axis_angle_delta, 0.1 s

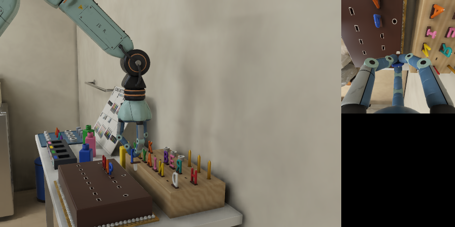R 471 -60 163, 0 0 -100, 88 -47 0, 5, tips 0 -10 146, 9 5 146, -11 6 147. Base. Camera 175 -924 433, 42 89 -17, 91 -42 2

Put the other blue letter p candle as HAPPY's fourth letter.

position: -2.0 1.2 -0.6; rotation: 0.01 0.02 -1.00 26.0; gripper: 0.0; thumb: 0.0 0.2 -0.1; index: -0.4 0.0 -0.1; middle: 0.5 -0.3 -0.3
base: 0.0 0.0 0.0
